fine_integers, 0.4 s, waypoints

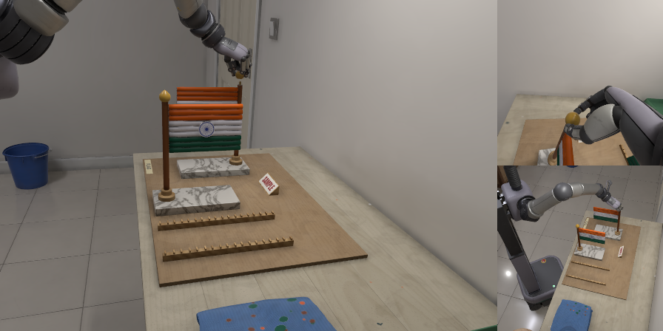R 606 -260 1097, 48 14 -87, 28 -96 1, 11, tips 12 22 104, 13 54 106, 6 37 58, -9 35 51. Base. Camera -284 -854 1257, 79 49 -37, 54 -84 6
60599,-25966,109663,-29411,-4220,-7881,1113,1245,2175,10432,1297,5407,10571,556,3688,5779,-851,3463,5145,0,0,0

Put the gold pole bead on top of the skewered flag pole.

60671,-26026,109292,-29386,-4223,-7870,0,1342,2676,10320,1306,4964,10437,547,3677,5844,-850,3471,5147,-9,11,1
